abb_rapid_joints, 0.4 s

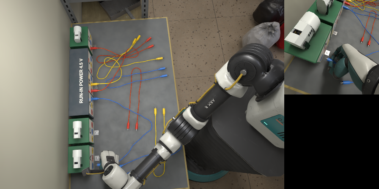R joints 32 0 54 -25 -86 144, 549 -326 35, 48 0 -88, -63 -70 -34, 0, tips 19 36 106, 19 56 108, 6 46 62, -11 43 55, -22 42 50. Torso joints 418. Base. Camera 404 -213 1094, -20 -20 -96, -71 70 0
MoveAbsJ [31.8,0.4,54.4,-24.8,-85.9,143.5], vmax, fine, tool0;
g_MoveTo 0.2;
Set_thumb [19.3,35.8,105.5];
Set_index [18.6,56.1,107.7];
Set_middle [6.3,45.9,61.8];
Set_ring [-10.6,43.1,54.6];
Set_little [-22.2,42.2,49.6];
Set_torso [418.2];
Set_base [0.0,0.0,0.0];

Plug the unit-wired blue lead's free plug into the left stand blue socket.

MoveAbsJ [31.4,1.3,55.0,-23.5,-83.9,137.6], vmax, fine, tool0;
g_MoveTo 0.0;
Set_thumb [20.7,47.3,99.4];
Set_index [20.4,45.1,101.5];
Set_middle [6.3,45.9,61.9];
Set_ring [-10.8,43.3,54.6];
Set_little [-21.8,42.1,49.6];
